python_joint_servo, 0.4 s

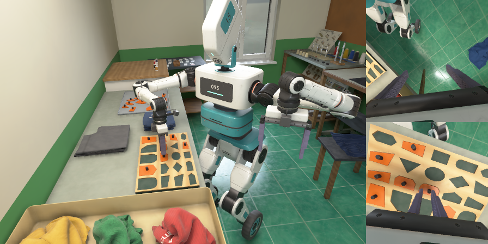R joints 82 33 -83 107 -96 94 -77, 427 -117 831, 0 0 -100, 51 86 0, 27. L joints 162 84 -132 113 -72 115 -129, 320 430 1015, 0 0 -100, -35 94 0, 128. Torso joints 279. Base. Camera 1079 702 1529, -62 -63 -46, -70 72 -4
right.servo_j([1.434, 0.585, -1.450, 1.861, -1.670, 1.648, -1.337])
right.gripper.move(0.027)
left.servo_j([2.821, 1.472, -2.302, 1.971, -1.261, 2.003, -2.256])
left.gripper.move(0.128)
torso.move(0.279)
base.move(0.000, 0.000, 0.000)

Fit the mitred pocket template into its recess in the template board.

right.servo_j([1.485, 0.891, -1.354, 2.071, -1.547, 1.724, -1.236])
